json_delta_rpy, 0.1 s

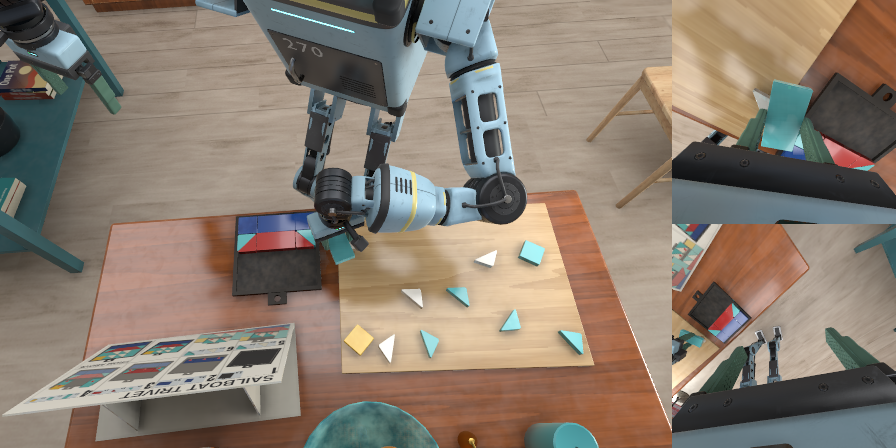R 461 -294 408, 0 0 -100, 0 -100 0, 110. L 405 156 80, 0 1 -100, 71 -70 -1, 47. Camera 748 328 918, -40 -20 -89, -41 91 -2

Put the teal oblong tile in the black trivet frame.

{"left": {"position": {"x": 15.6, "y": -12.5, "z": -2.0}, "rotation": {"roll": -0.1, "pitch": 0.0, "yaw": -3.8}, "grip": 0.37}}
